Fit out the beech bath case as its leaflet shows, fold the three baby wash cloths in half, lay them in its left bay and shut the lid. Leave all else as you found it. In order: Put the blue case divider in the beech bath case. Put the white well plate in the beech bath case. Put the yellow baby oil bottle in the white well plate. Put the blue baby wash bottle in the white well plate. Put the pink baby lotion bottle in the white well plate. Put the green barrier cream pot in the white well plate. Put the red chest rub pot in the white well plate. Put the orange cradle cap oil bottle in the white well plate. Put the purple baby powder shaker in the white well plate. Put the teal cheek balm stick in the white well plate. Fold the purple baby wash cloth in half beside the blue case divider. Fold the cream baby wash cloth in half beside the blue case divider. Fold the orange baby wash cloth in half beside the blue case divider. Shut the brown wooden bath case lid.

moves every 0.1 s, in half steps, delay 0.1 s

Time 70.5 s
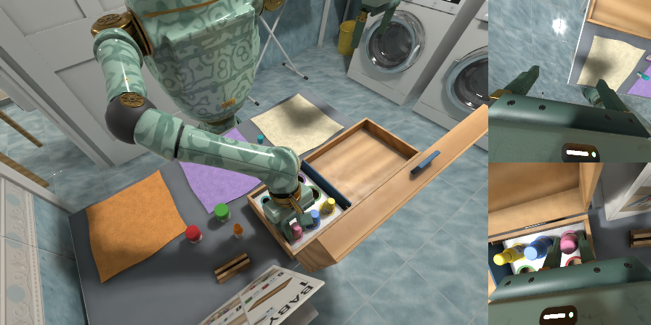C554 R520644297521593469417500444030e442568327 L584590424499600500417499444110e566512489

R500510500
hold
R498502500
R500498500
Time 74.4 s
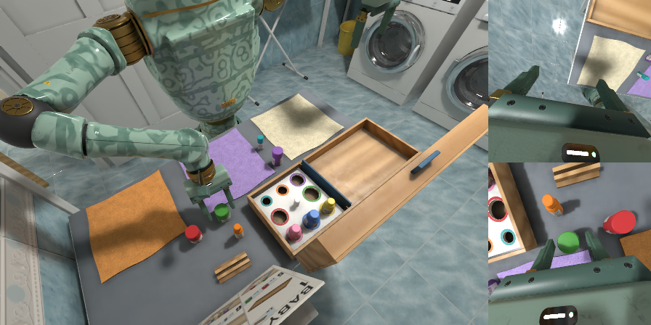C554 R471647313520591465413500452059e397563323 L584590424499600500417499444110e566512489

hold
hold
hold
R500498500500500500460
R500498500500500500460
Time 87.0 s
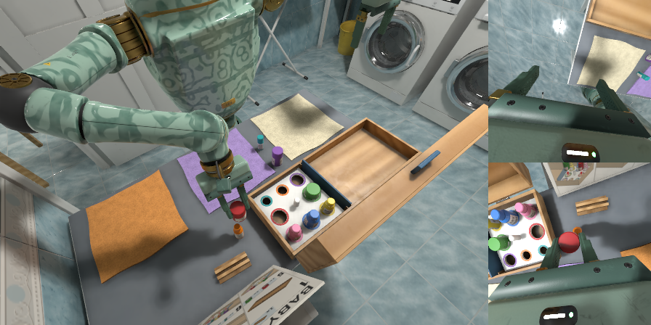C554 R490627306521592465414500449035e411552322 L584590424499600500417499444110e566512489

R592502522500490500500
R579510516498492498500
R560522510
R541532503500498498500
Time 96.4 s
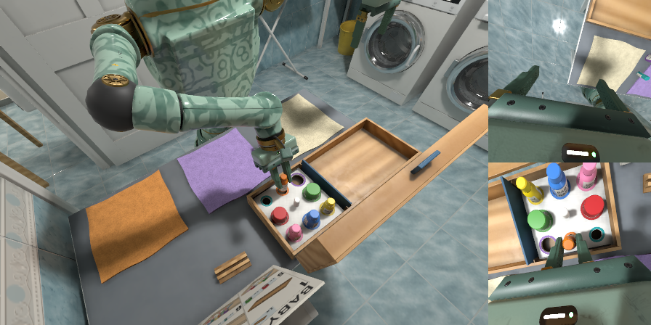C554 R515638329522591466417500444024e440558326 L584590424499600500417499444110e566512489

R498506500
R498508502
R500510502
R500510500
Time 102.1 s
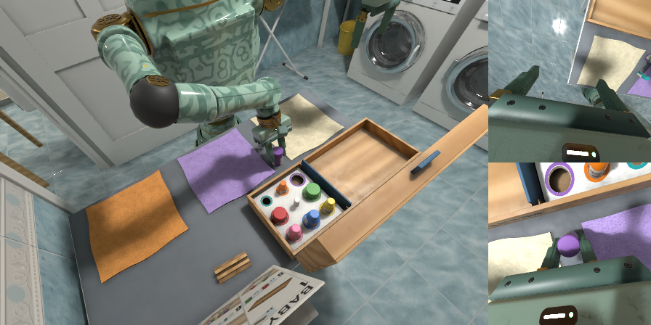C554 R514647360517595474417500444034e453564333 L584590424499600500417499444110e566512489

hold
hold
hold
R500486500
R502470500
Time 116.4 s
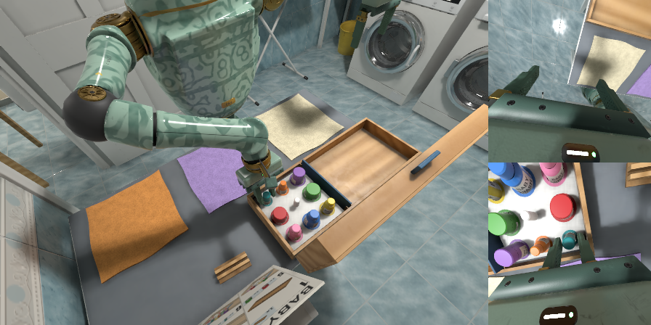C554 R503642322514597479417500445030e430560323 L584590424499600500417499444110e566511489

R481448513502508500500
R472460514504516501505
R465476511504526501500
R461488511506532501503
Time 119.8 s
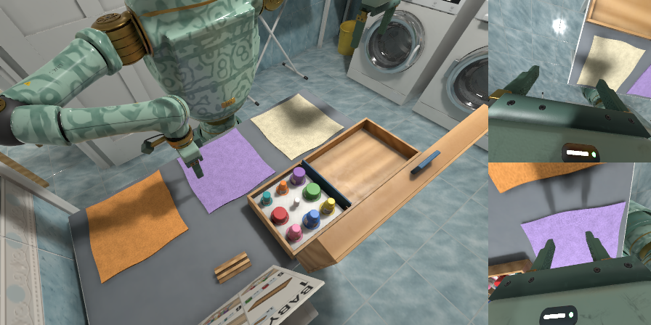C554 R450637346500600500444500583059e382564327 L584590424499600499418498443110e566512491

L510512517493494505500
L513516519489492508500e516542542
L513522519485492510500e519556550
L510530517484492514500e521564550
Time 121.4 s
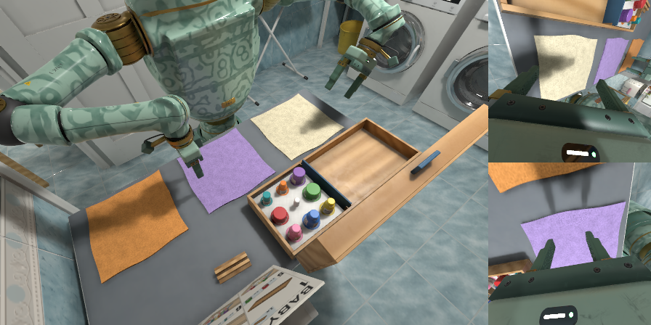C554 R450637346500600500444500583059e382564327 L562622401447578467426439472110e585580492

L360498403486550500500e507538356
L358492416487554492500e498518349
R498500502500502500500 L360490432486554486500e488498350
L366490447487554479500e479478354
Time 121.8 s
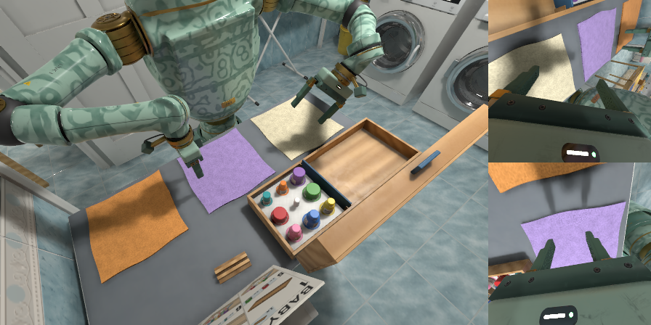C554 R450637346500600500444500583059e382564327 L530623380438576483422439511110e586588454

L376494462489554475500e470462361
R500500500 L390498476490550471500e461450370
L405504486490548467500e454444383
L422508492489544465500e448438396
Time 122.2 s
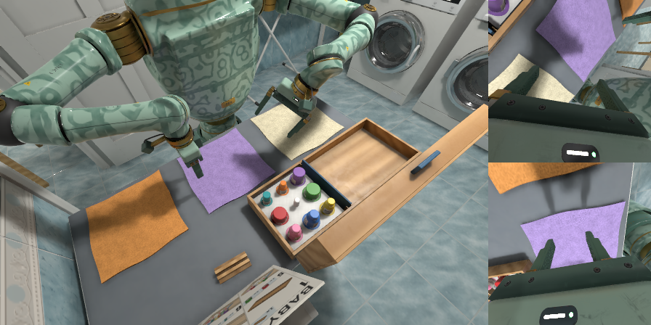C554 R450638346500600500444500583059e382565327 L505622373450587499423456546110e577578426

L439510496491540465500e444436411
L454512500491536465500e442436425
L468514502491534465500e443440437
L478514501492528469500e445446449
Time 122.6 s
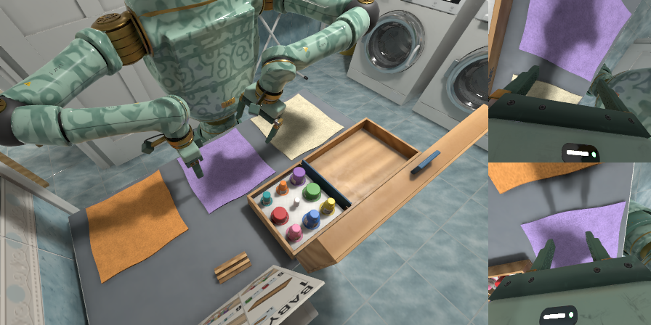C554 R450637346500600500444500583059e382564327 L494625372471596504430476567110e568568412

L488514500492524473500e450454460
L494510499493518477500e460460471
L496508501495514480500e465470476
L498504500498510484500e474478483
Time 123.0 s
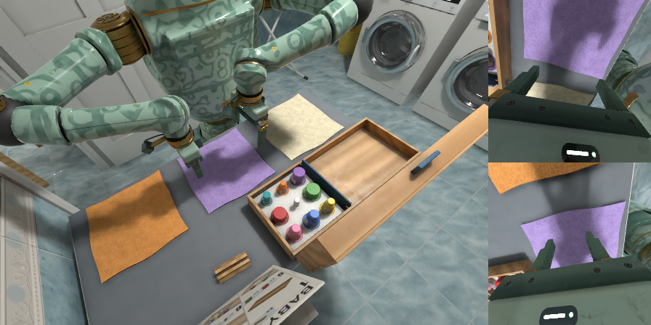C554 R450638346500600500444500583059e382564327 L491628372492600501440494580110e558558404

L500502500499506490500
hold
hold
R498506500 L498510500500500500494
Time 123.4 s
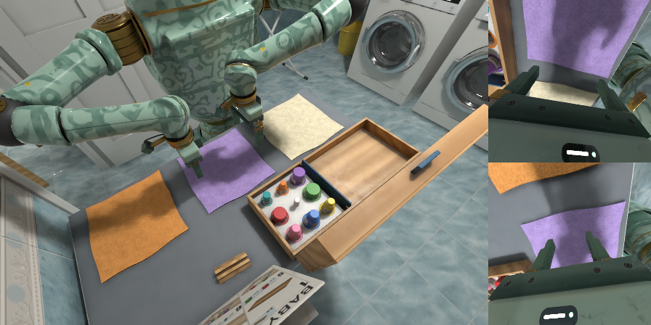C554 R450637346500600500444500583059e382565327 L491629372500600500444500583110e554555401

R498516500 L496524501500500500481
R498528500 L494540499
R498534502 L494550499498500500488
R496536503 L494556497
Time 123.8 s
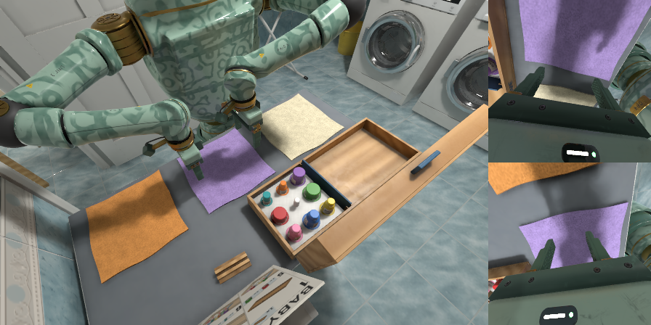C554 R450641346500600500444500583059e382566327 L490634372500600501444500583091e553559400

R496536503 L492556499500502500488
R496536503 L492556499
R496536503498498500500 L494556499498500500493
R498530500 L494544499
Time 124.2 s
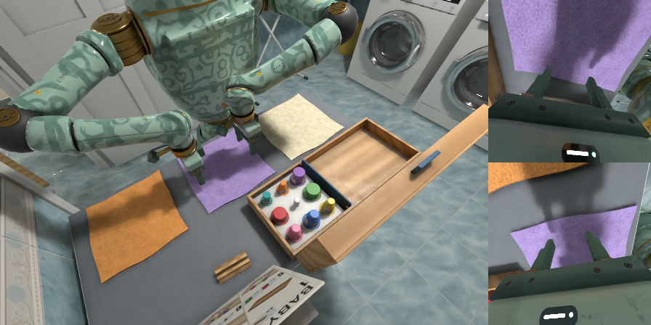C554 R449649346500600500444500583059e383570327 L489645371500600501444500583067e551567399

R498522500 L494532499
R498510502 L498516498
hold
hold
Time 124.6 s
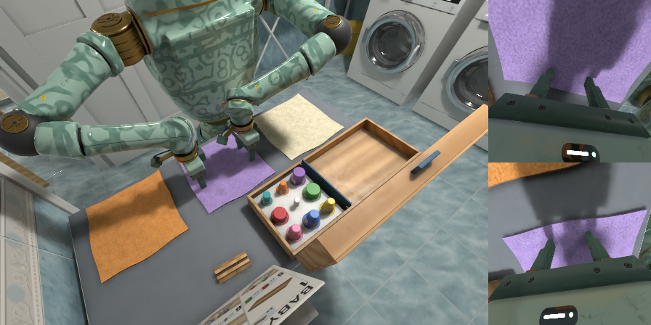C554 R449654346500600500444500583059e384572327 L487653371500600500444500583060e549573399

L500498502
R500500500
R500502500 L500502500
R500504500 L500504500
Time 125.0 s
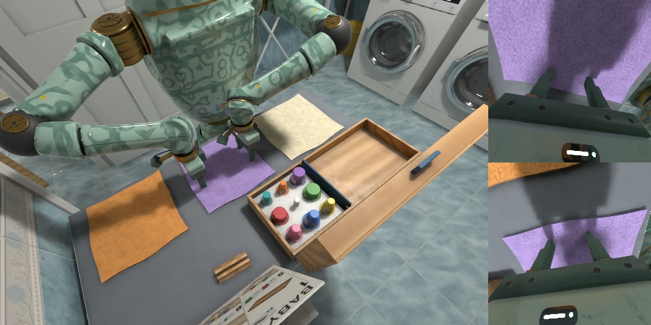C554 R449654346500600499444500583059e384572327 L488653371500600499444501583060e550573399

R500504502 L498504502
R500504502 L500504500
R500504500 L500504500
hold
R500504500
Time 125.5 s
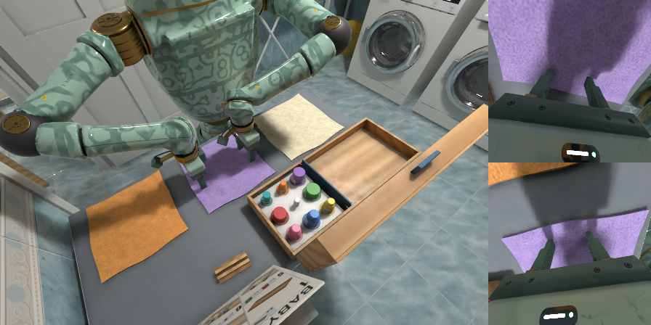C554 R449654346500600499444500583059e384573327 L488653371500600499444500583060e550573399

R500504500500500500495 L500504500500500500494
hold
R500504500 L500504500
hold
R500504500500500498493 L500504500500500500493
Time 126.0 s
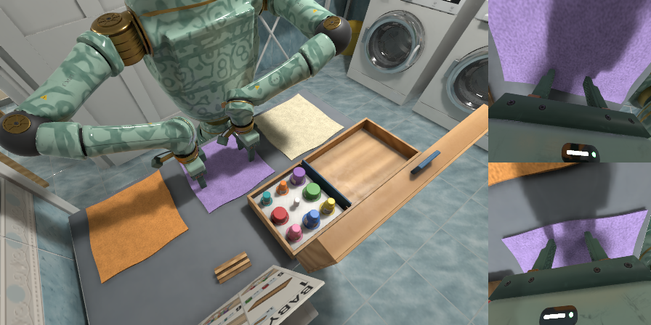C554 R449654346500600500444500583056e384573327 L488653371500600500444500583055e550574399

hold
R500504500500500500493 L500504500500500500493
hold
R500504498500500500493 L502504500500500500493
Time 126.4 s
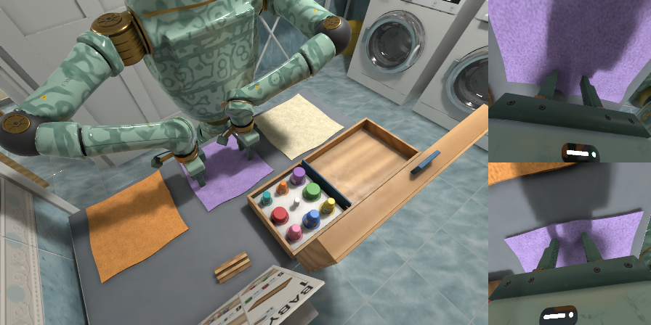C554 R449654347500600500444500583044e384573327 L487653371500600500444500583043e550574399

hold
R500504498500500498492 L502506500500500498493
hold
R500504500500502500493 L500504500500500500493
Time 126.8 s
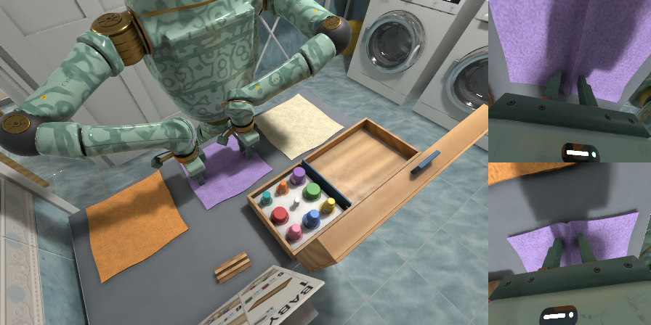C554 R449654347501600500443500582031e384573327 L487654371500600500444500583031e549573399

hold
R500504498500500500493 L502504500500498500492
hold
R500506498498500500493 L502506500500500498493
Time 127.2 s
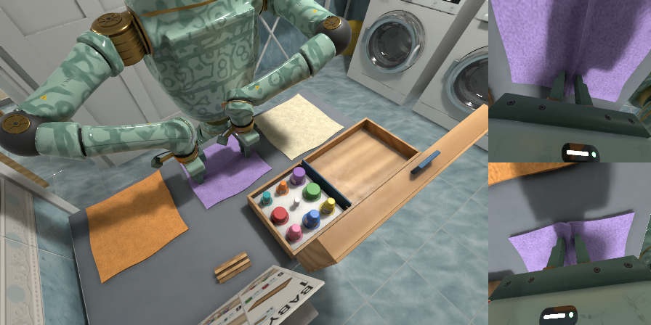C554 R449654346500600500444500583020e384573327 L487653371500600500444500583019e550574399

hold
R500504500500500500494 L502504500500500500495
hold
hold
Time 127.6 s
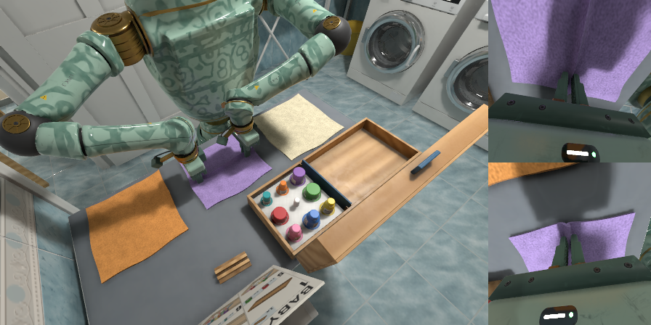C554 R449654346500600500444500583008e384573327 L487653371500600500444500583008e550574399

hold
hold
hold
hold
hold
hold
R500506500
L502506500
R500504500
hold
L502504500
hold
hold
hold
hold
hold
hold
hold
L502506500
R500506500
hold
R500504500 L502504500
hold
hold
hold
hold
L502506500
hold
R500506500
L502504500
hold
R500504500
hold
hold
L502506500
hold
L502504500
hold
R500506500
hold
R500504500
hold
L502506500
hold
hold
L502504500
R500506500
hold
R500504500
hold
L502506500
hold
hold
L502504500
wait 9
R500500500 L502500500
R500492500 L502492500
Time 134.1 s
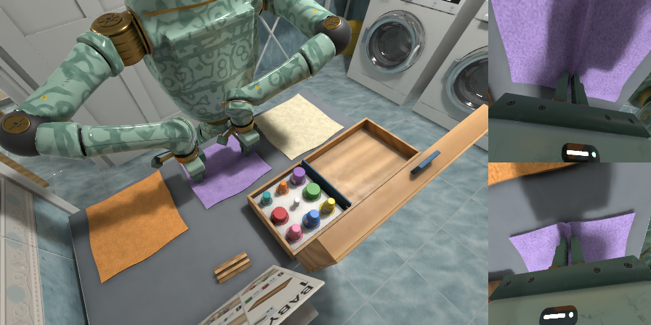C554 R449654346500600500444500583008e384573327 L487653371500600500444500583008e550573399

R500484500 L500484500
R500476500 L500476500500500498495
R500472500 L500472500
R500470500 L500470500
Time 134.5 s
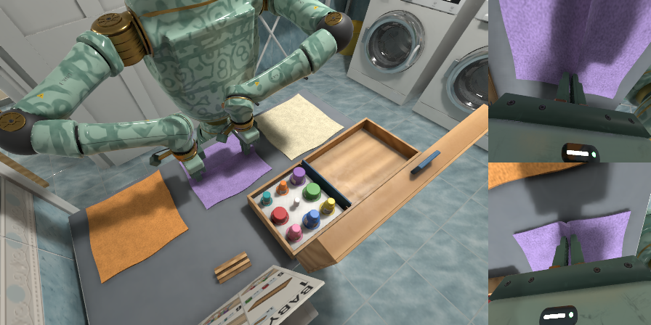C554 R449650346500600500444500583007e383571327 L488649371501600500444501583004e550570398

R502470498 L502470498
R502470498 L502470498
R503462496 L503460494
R507450491 L505452491
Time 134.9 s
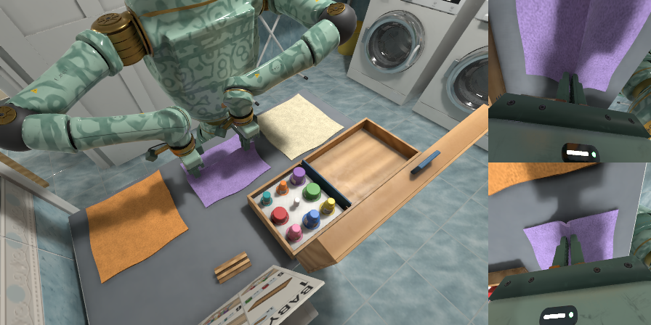C554 R449644346500600500444500583007e382569327 L488644370501600500444501583004e550566399

R509444489 L509446489
R509446489 L509446489
R508446487 L509446489
R508446487 L508446487502498500500
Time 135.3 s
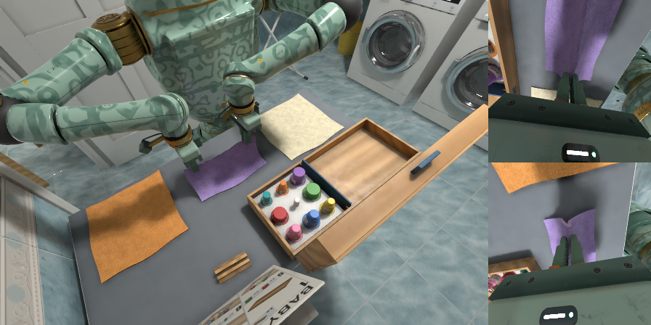C554 R451633343500600500444500583007e381564327 L490632368501600500444501583004e551559399

R508446487 L508444487
R509448489 L509448489
R507458491 L507458491
R505468495 L505468493
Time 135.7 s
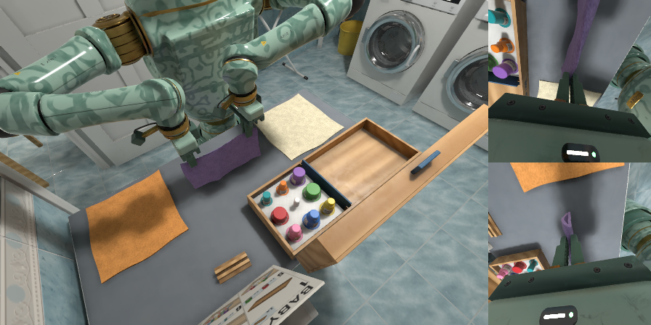C554 R453622340500600500444500583007e381559327 L491621365501600500444500583004e552551401

R502484498 L501482496
R500494498
hold
hold
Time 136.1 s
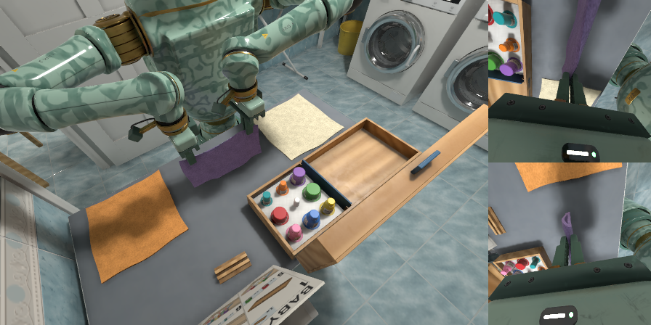C554 R453619340500600500444500583007e382557327 L492618364501600500444500583004e552549401

hold
hold
hold
hold
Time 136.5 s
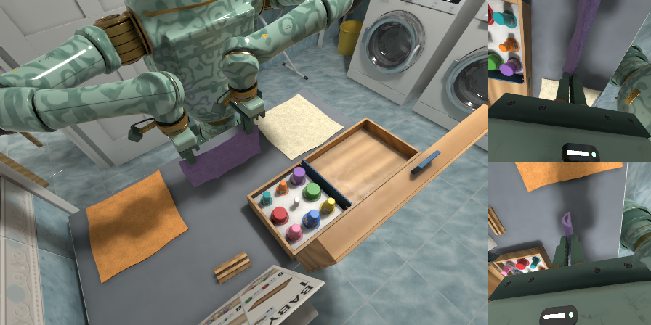C554 R453619340500600500444500583007e382557327 L492618364501600500444500583004e552549401

hold
hold
hold
hold
